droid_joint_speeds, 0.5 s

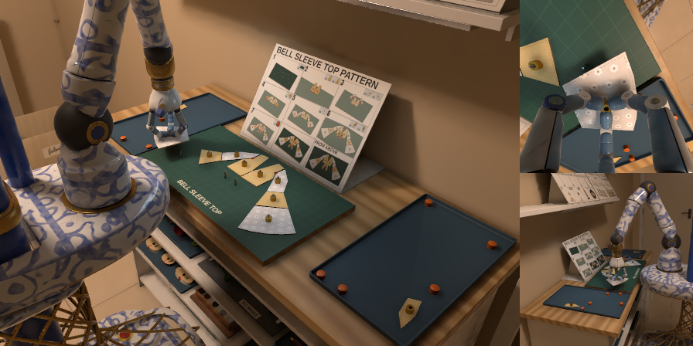R joints -6 21 30 131 -21 32 -59, 347 185 65, 1 0 -100, -36 93 0, 9, tips 0 -13 132, 10 6 132, -12 7 132. Torso joints 508. Base. Camera -204 -857 693, 54 63 -55, 76 -65 0

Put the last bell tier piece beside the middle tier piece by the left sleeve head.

[0.16, -0.04, -0.12, 0.19, 0.02, -0.19, 0.01, 1.00, 0.000, -0.003, 0.001, 0.004, 0.002, 0.002, -0.003, 0.001, 0.001, 0.000, 0.000, 0.000, 0.000]
